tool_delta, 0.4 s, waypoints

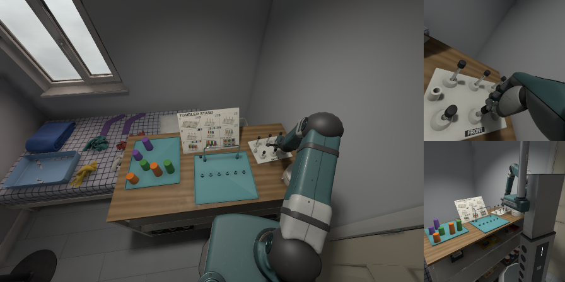R 427 839 591, 3 100 9, 40 -9 91, 0, tips 15 42 124, 23 50 125, 6 50 124. Base. Camera 959, 0 79 61, 100 0 0

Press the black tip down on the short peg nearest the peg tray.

R553459507501500490500t501507498i500497499m500498499 B500500500
